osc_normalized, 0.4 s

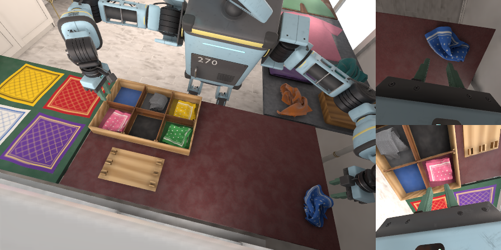R 398 -430 223, 1 1 -100, 100 -1 1, 29. L 530 552 147, 0 1 -100, 100 -10 0, 42. Base. Camera 788 -37 793, -51 -4 -86, -22 97 9

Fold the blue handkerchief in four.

[0.000, 0.000, 0.000, 0.000, 0.000, 0.000, 0.48, -0.028, 0.041, -0.051, 0.000, 0.001, 0.425, 0.24, 0.000, 0.000, 0.000]
